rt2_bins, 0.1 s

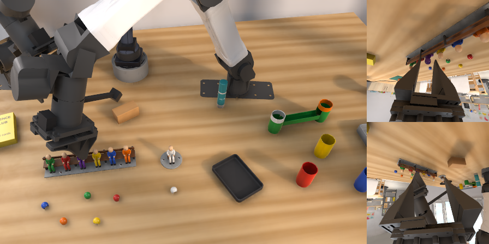R 208 -127 121, 39 50 -77, -85 53 -8, 75. L 319 -58 47, 35 -25 -90, 66 75 4, 31. Camera 721 179 625, -65 -2 -76, -4 100 1

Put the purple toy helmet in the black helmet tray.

0 128 128 128 128 128 128 0 128 128 128 128 128 128 216
